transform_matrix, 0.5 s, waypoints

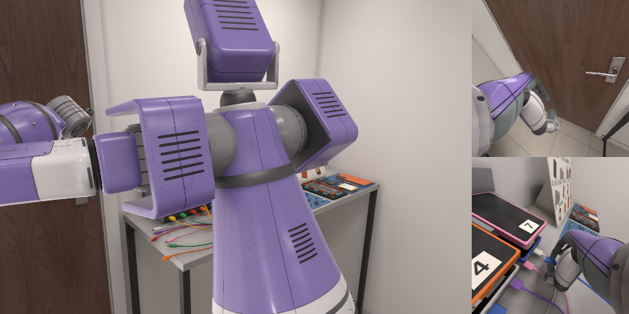R 515 -411 909, 23 5 -97, 10 -100 -3, 1, tips 17 36 105, 19 58 108, 7 45 63, -10 42 56. L 420 261 1132, 24 -25 -94, -71 -71 0, 12, tips 18 -28 106, 18 -66 108, 6 -44 74, -10 -40 66. Base. Camera -469 435 1428, 74 -62 -27, -64 -77 1
right matrix: 0.968 0.095 0.232 0.515 0.086 -0.995 0.049 -0.411 0.236 -0.028 -0.971 0.909; gripper: 0.001; thumb: 0.017 0.036 0.105; index: 0.019 0.058 0.108; middle: 0.007 0.045 0.063; ring: -0.010 0.042 0.056
left matrix: 0.663 -0.709 0.242 0.420 -0.665 -0.705 -0.246 0.261 0.345 0.002 -0.939 1.132; gripper: 0.012; thumb: 0.018 -0.028 0.106; index: 0.018 -0.066 0.108; middle: 0.006 -0.044 0.074; ring: -0.010 -0.040 0.066
base: 0.000 0.000 0.000

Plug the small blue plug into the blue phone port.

right matrix: 0.971 -0.003 0.238 0.528 -0.008 -1.000 0.017 -0.426 0.238 -0.018 -0.971 0.897; gripper: 0.000; thumb: 0.019 0.044 0.102; index: 0.020 0.049 0.103; ring: -0.010 0.041 0.057
left matrix: 0.663 -0.709 0.242 0.420 -0.665 -0.705 -0.247 0.262 0.345 0.003 -0.939 1.132; gripper: 0.013; thumb: 0.018 -0.027 0.107; index: 0.018 -0.066 0.107
